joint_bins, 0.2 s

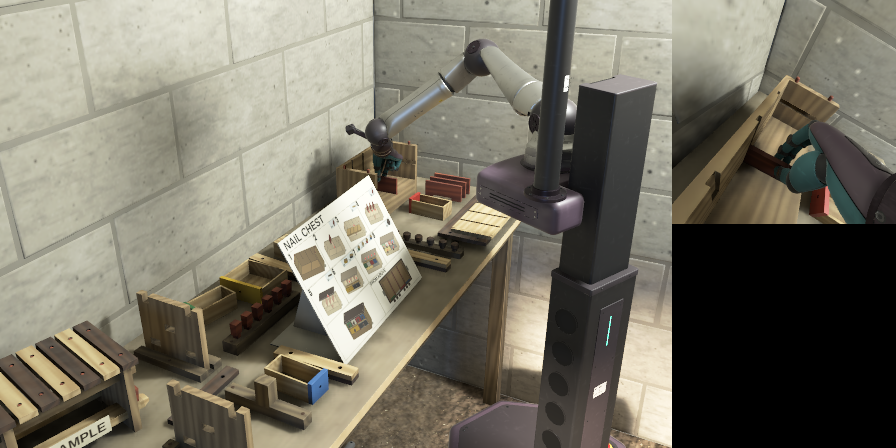R joints 14 76 47 78 71 -68 -40, 683 49 97, 22 5 -97, 45 -89 6, 3, tips 15 37 124, 23 55 126, 7 55 125, -10 43 56, -22 42 51. Torso joints 823. Base. Camera -1007 1295 930, 76 -49 -43, -55 -83 -3

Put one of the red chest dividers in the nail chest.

124 129 126 126 126 125 130 0 127 122 130 129 132 129 128 131 130 128 128 128 128 128 128 128 128 128 128
